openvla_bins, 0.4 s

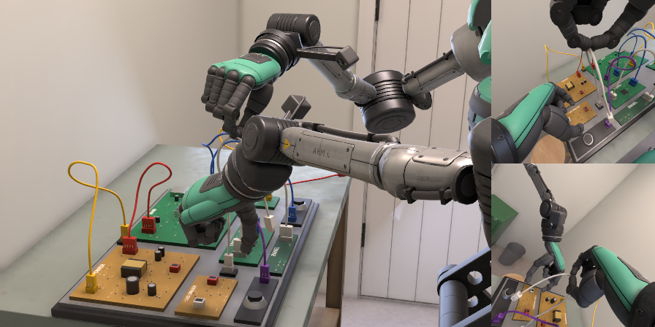R -22 -31 955, -34 94 -6, -37 -19 -91, 0, tips 18 38 107, 20 51 108, 6 44 67, -10 41 59, -22 41 54. L -27 102 946, 14 77 62, 91 15 -38, 27, tips 15 -18 124, 15 -75 126, 6 -44 74, -10 -40 66, -22 -39 59. Base. Camera 514, 0 -95 -32

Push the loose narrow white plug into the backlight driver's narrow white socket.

119 135 116 128 128 128 0 128 128 128 128 128 128 128 128 128 128 128 128 128 128 128 129 121 98 128 152 136 71 128 128 128 128 128 128 128 128 128 128 128 128 128 128 128 128 128 128
